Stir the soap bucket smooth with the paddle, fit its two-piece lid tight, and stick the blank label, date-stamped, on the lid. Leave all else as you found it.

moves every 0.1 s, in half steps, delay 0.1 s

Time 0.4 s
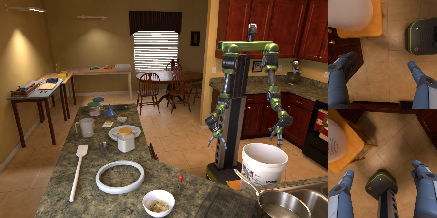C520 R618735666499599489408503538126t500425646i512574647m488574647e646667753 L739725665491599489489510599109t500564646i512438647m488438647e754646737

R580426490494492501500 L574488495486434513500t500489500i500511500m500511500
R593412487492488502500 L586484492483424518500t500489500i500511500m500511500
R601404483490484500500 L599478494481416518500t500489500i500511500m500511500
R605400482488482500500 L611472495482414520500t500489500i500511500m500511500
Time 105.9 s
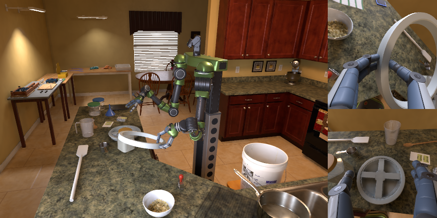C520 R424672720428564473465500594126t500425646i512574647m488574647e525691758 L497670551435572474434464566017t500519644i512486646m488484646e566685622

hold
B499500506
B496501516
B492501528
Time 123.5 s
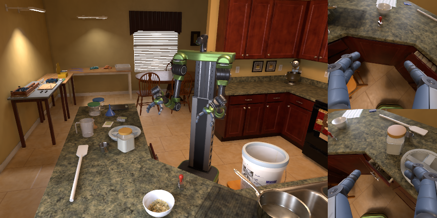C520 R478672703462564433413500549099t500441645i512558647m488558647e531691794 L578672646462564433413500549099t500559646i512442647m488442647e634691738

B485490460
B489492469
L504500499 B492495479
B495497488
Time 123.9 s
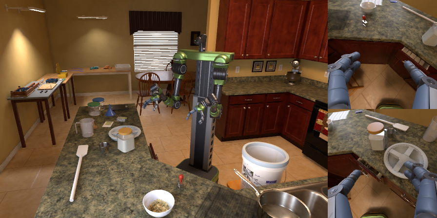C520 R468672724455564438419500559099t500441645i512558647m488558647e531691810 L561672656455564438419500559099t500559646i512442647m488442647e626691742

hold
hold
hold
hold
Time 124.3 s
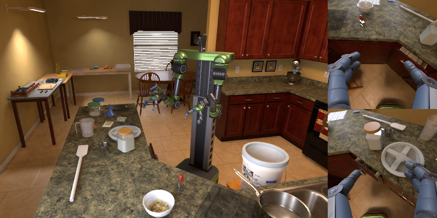C520 R467672726454564438420500560099t500441645i512558647m488558647e531691813 L559672657454564439420500560099t500559646i512442647m488442647e625691743

hold
hold
R483506497505498497500
R463516489511496492500
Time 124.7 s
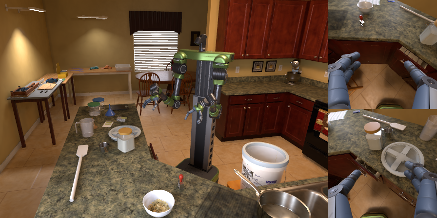C520 R467672726454565439420500559099t500441645i512558647m488558647e531690812 L560672657454564439420500560099t500559646i512442647m488442647e625691743

R434532479518496488500
R413544473521494485500
R391556468523494485500
R379564466521494485500
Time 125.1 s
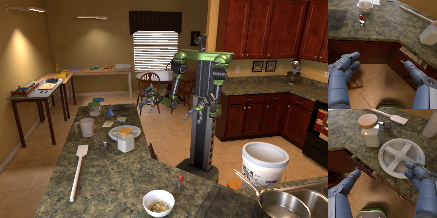C520 R457677723460572444418500557099t500441645i512558647m488558647e523689807 L560672657454564439420500560099t500559646i512442647m488442647e625691743

R374570465520496488500
R372574463518496488500
R374578463514496491500
R376578465512498491500
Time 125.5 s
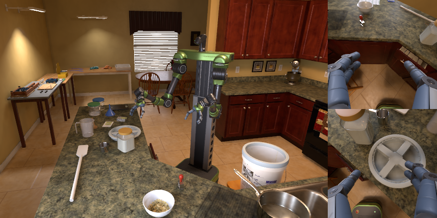C520 R437689717468581451416500555099t500441645i512558647m488558647e507682798 L559672657454564439420500560099t500559646i512442647m488442647e625691743

R387576468511498494500
R402568471511498494500
R424554477
R443540483505500497500
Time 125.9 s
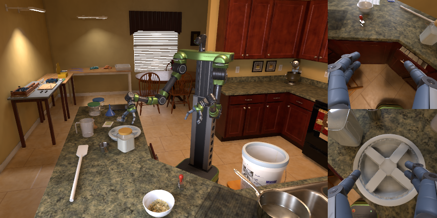C520 R419702711473585456415501553099t500441645i512558647m488558647e493672791 L559672657454564439420500560099t500559646i512442647m488442647e625691743

R467524490504500499500
R483510495
hold
hold
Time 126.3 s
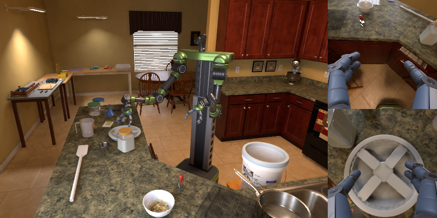C520 R413706710474587458415500553099t500441645i512558647m488558647e487666788 L559672657454564439420500560099t500559646i512442647m488442647e625691743

R502500502
hold
hold
R502498502
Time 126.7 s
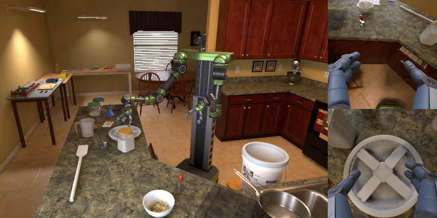C520 R413706710474587458415500553099t500441645i512558647m488558647e486666788 L559672657454564439420500560099t500559646i512442647m488442647e625691743

R502500502
R504520501
R505544503
R505570503
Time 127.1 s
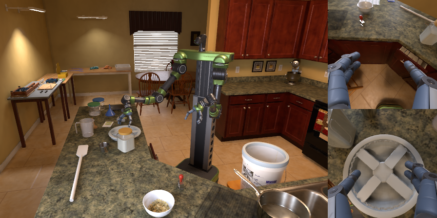C520 R413708710473587458415500553099t500441645i512558647m488558647e486666788 L559672657454564439420500560099t500559646i512442647m488442647e625691743

R505582503
R505578503
R505566503500502502500
R502552502
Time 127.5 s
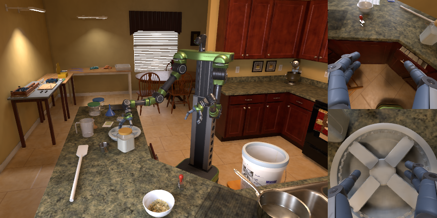C520 R413720710474587458415500553099t500441645i512558647m488558647e487667788 L559672657454564439420500560099t500559646i512442647m488442647e625691743

R502542502
R502526502500500500500
hold
hold
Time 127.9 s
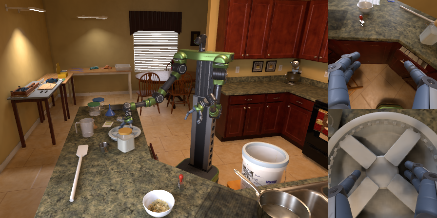C520 R413727710473587458416500554099t500441645i512558647m488558647e487666788 L559672657454564439420500560099t500559646i512442647m488442647e625691743

R502500502
hold
hold
Rt500505500i500496500m500496500
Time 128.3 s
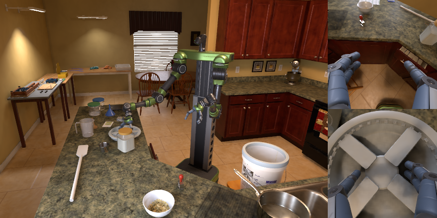C520 R413727710473587458416500554099t500441645i512558647m488558647e487666788 L559672657454564439420500560099t500559646i512442647m488442647e625691743

hold
Rt500505500i500496500m500496500
Rt500505500i500496500m500496500
Rt500505500i500496500m500496500
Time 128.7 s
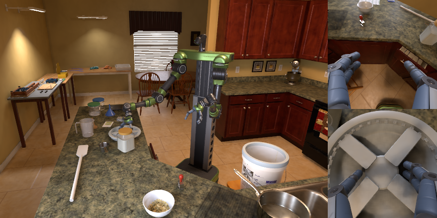C520 R413727710473587458416500554090t500446645i512554647m488554647e487666788 L559672657454564439420500560099t500559646i512442647m488442647e625691743

Rt500505500i500495500m500495500
Rt500505500i500495500m500495500
Rt500505500i500495500m500495500
Rt500505500i500495500m500495500
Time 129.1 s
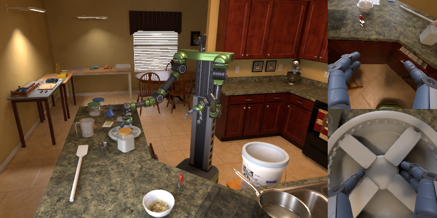C520 R413727710473587458416500554079t500452645i512548647m488549647e487666788 L559672657454564439420500560099t500559646i512442647m488442647e625691743

Rt500501500i500495500m500500499
Rt500506500i500496500m500496500
Rt500519498i500487499m500487499
Rt500530494i500478498m500477498
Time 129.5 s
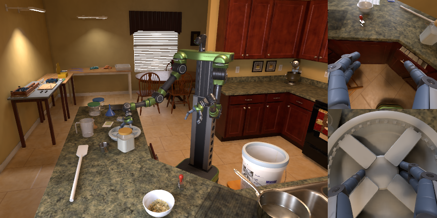C520 R413727710473587458416500554076t500454645i512547647m488547646e487666788 L559672657454564439420500560099t500559646i512442647m488442647e625691743

Rt500532493i500475497m500475497
Rt500533492i500472496m500472496
hold
R502486502t500532493
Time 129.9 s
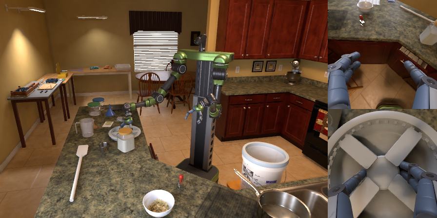C520 R413727710473587458416500554072t500457645i512546646m488546646e487666788 L559672657454564439420500560099t500559646i512442647m488442647e625691743

R502468502
R503442504
R505422505
R512404518498500500500
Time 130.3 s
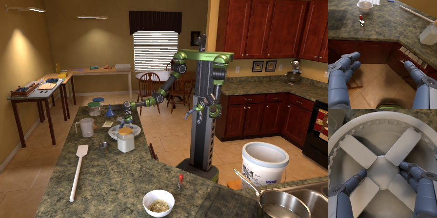C520 R413722710473587458416500554072t500457645i512546647m488546646e487667788 L559672657454564439420500560099t500559646i512442647m488442647e625691743

R524392536496500503500
R537386558495502503500
R549382578493502506500
R556382591489502508500
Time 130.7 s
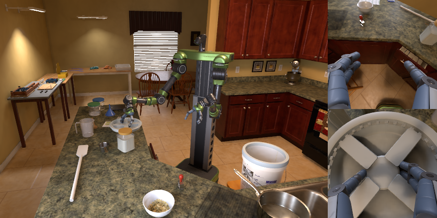C520 R417706716472585456416500554072t500457645i512546647m488546646e491671792 L559672657454564439420500560099t500559646i512442647m488442647e625691743

R561384598486504511500
R564388603480504512500
R567396607477506515500
R567406605475506516500
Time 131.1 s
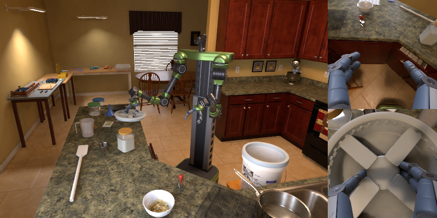C520 R426688731466580450417499556072t500457645i512546647m488546646e500679801 L559672657454564439420500560099t500559646i512442647m488442647e625691743

R564418599475506517500
R554432585477506517500
R545448568479504515500
R530466547484502510500
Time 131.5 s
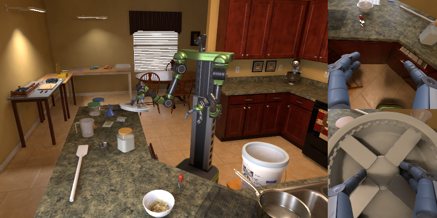C520 R435675745457569442419499559072t500457645i512546647m488546646e510686810 L559672657454564439420500560099t500559646i512442647m488442647e625691743

R518480527
hold
hold
hold
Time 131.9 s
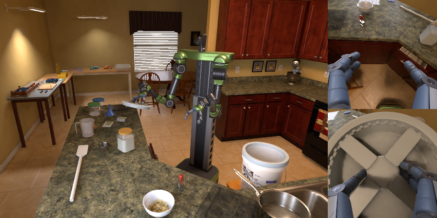C520 R438672750455564438420500559072t500457645i512546647m488546646e515687814 L559672657454564439420500560099t500559646i512442647m488442647e625691743

hold
hold
B502501504
B504502512
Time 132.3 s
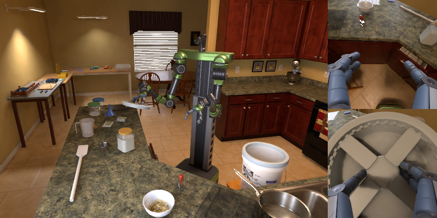C520 R438672750455564438420500559072t500457645i512546647m488546646e515688814 L559672657454564439420500560099t500559646i512442647m488442647e625691743

B507504522
R504498497 B510506531
B514508539
B517510547
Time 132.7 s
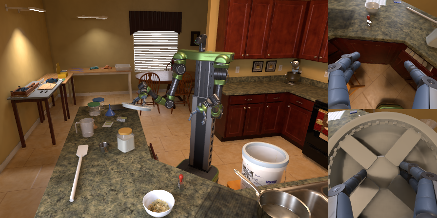C520 R441672735459564435416500554072t500457645i512546647m488546646e514687806 L569672651459564435416500554099t500559646i512442647m488442647e628691741

B519511554
B520512561
B522513567
B524515573
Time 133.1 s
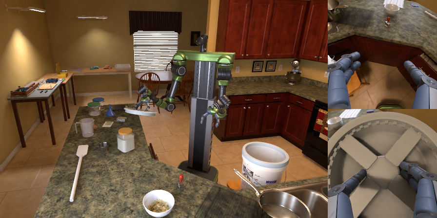C520 R454672700470564429408500539072t500457645i512546647m488546646e514688784 L594672639470564430408500539099t500559646i512442647m488442647e637691738

B526516577
B526517581
B527518583
B528518584
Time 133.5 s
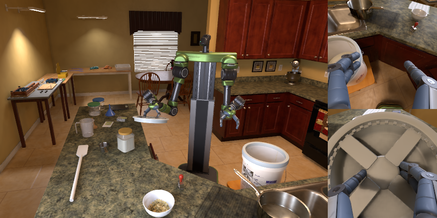C520 R481672657487564425401500517072t500457645i512546647m488546646e520688754 L631672630487564424401500517099t500559646i512442647m488442647e650691736

B528518585
B528518585
B527517583
B526516580
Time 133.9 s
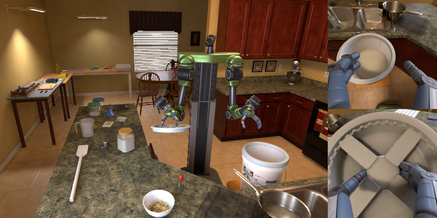C520 R521672619506564424400500492072t500457645i512546647m488546646e535688722 L673672629506564423400500492099t500559646i512442647m488442647e665691737

B525516577
B524515572
B523514567
B521512561
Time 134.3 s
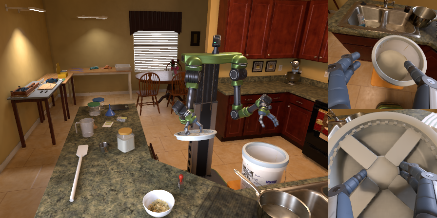C520 R568672592525564428405500468072t500457645i512546647m488546646e559688693 L713672639524564427405499468099t500559646i512442647m488442647e680691743

B518511554
B515509547
B513508539
B511506530
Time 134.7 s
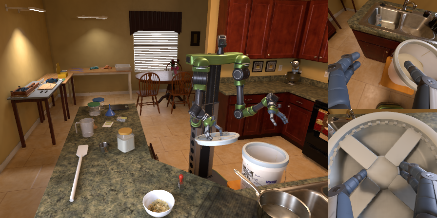C520 R595672583534564431410500456072t500457645i512546647m488546646e572688683 L733672649533564431410499456099t500559646i512442647m488442647e686691746

B507504521
B504502513
hold
hold
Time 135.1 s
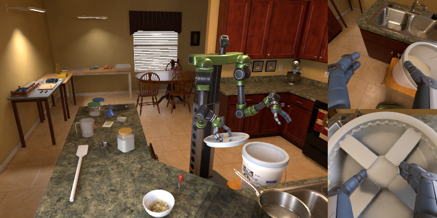C520 R607672580538564433413500451072t500457645i512546647m488546646e580688678 L741672653537564433413499451099t500559646i512442647m488442647e689691748

hold
hold
hold
hold
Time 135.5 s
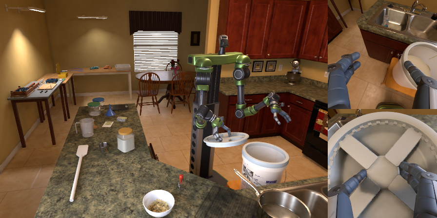C520 R606672580538564433413500451072t500457645i512546647m488546646e580688677 L740672653537564433413500451099t500559646i512442647m488442647e689691748

hold
hold
hold
R522500508502494502500
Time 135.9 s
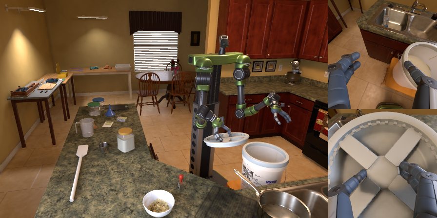C520 R606672580538564433413500451072t500457645i512546647m488546646e580688677 L741672653537564433413500451099t500559646i512442647m488442647e689691748

R550506512505490505500
R585512517508482511500
R615516523513474514500
R639520528515468515500
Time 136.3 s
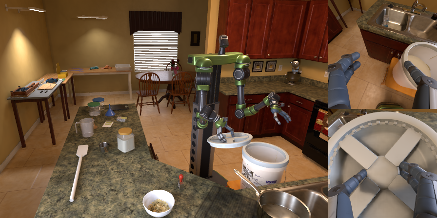C520 R615674582539568438416499446072t500457645i512546647m488546646e581687676 L741672653537564433413500451099t500559646i512442647m488442647e689691748

R654522531518466517500
R662526534518464517500
R666526533518464517500
R665530537516462517500
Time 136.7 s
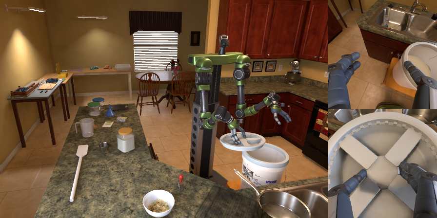C520 R639678586543577452428498431072t500457645i512546647m488546646e589685671 L741672653537564433413500451099t500559646i512442647m488442647e689691748

R662536542515462515500
R657544549513464512500
R652552554510464510500
R638556555506468507500
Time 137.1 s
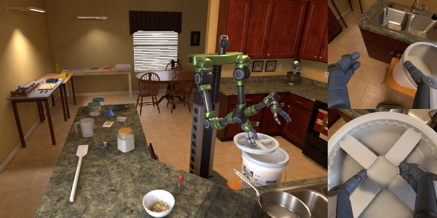C520 R665685592544584468443499418072t500457645i512546647m488546646e600681665 L741672653537564433413500451099t500559646i512442647m488442647e689691748

R620556555503472504500
R591548546502478502500
R565538538502484500500
R537522523500490500500
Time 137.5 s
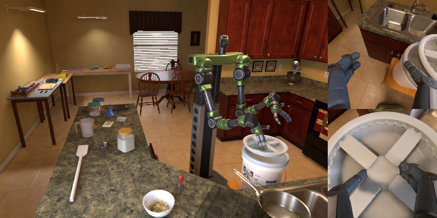C520 R684694600546586477456499410072t500457645i512546647m488546646e608679665 L741672653537564433413500451099t500559646i512442647m488442647e689691748

R519510514
hold
hold
R498498502
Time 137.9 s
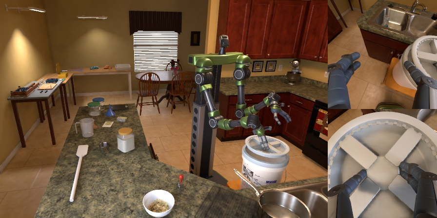C520 R688696603546586478459499409072t500457645i512546647m488546646e610679666 L741672653537564433413500451099t500559646i512442647m488442647e689691748

hold
hold
hold
hold
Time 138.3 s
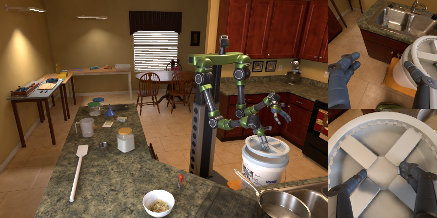C520 R688696603546586478459499409072t500457645i512546647m488546646e610679666 L741672653537564433413500451099t500559646i512442647m488442647e689691748

hold
R496496501
hold
hold
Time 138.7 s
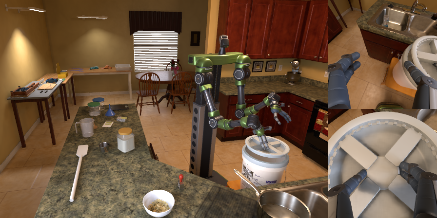C520 R688696603546586478459499409072t500457645i512546647m488546646e610679666 L741672653537564433413500451099t500559646i512442647m488442647e689691748

hold
R498508502
R498518502
R498528502
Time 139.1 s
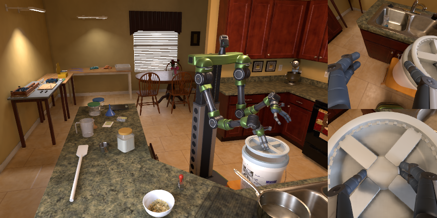C520 R688697602546586478459499409072t500457645i512546647m488546646e610679666 L741672653537564433413500451099t500559646i512442647m488442647e689691748

R496530503
R496530503
R496528503
R498526502
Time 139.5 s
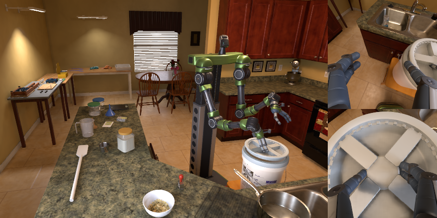C520 R688702603546586479459499409072t500457645i512546647m488546646e609680667 L741672653537564433413500451099t500559646i512442647m488442647e689691748

R498524502
R498524502
R498522502
R498522502
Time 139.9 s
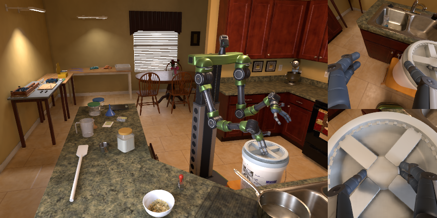C520 R688706603546586478459499409072t500457645i512546647m488546646e608681668 L741672653537564433413500451099t500559646i512442647m488442647e689691748

R498520502
R498514502
hold
hold
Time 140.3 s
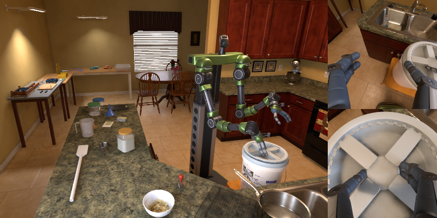C520 R688709603547586478459499409072t500457645i512546646m488546646e608681668 L741672654537564433413500451099t500559646i512442647m488442647e689691748

R498508500
hold
hold
R498506502500514502500
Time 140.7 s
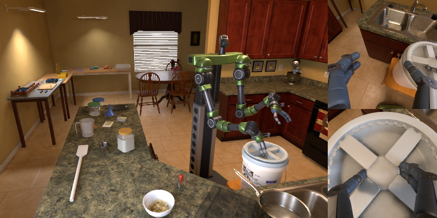C520 R688709603547586478459499409072t500457645i512546646m488546646e608681668 L741672654537564433413500451099t500559646i512442647m488442647e689691748

R501504504500532502500
R501504504500554502500
R501506506500572500500
R503506505500584500500
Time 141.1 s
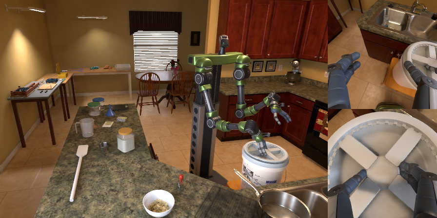C520 R688709603542586470444499417072t500457645i512546646m488546646e607683671 L741672653537564433413500451099t500559646i512442647m488442647e689691748

R503506505500590500500
R505506503502592500500
R505506503502594500500
R505506503500594498500
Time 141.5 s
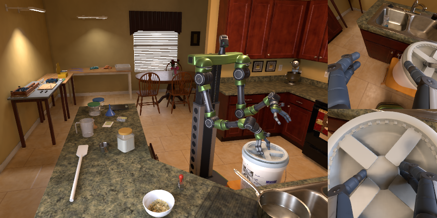C520 R688709603520586454409499459072t500457645i512546646m488546646e605686682 L741672654537564433413500451099t500559646i512442647m488442647e690691748

R504506501500594498500
R506506501500594498500
R506506499500594500500
R506506499500592500500
